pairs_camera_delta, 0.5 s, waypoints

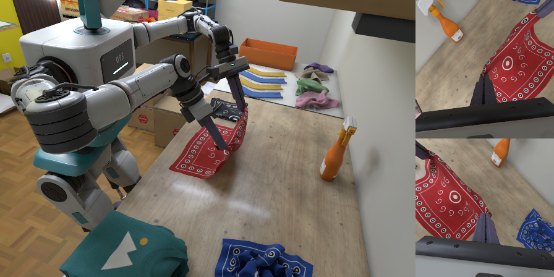R 40 17 779, 47 71 53, 31 42 -85, 2. L 125 -118 979, 33 92 23, -86 39 -33, 2. Base. Camera 1466, 9 -81 -58

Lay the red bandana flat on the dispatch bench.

R: position x=+38 y=+42 z=+13 rotation rx=-1.8 ry=+3.0 rz=-4.5 grip=-2 | L: position x=+38 y=+43 z=+13 rotation rx=-2.0 ry=+3.2 rz=-4.4 grip=-2
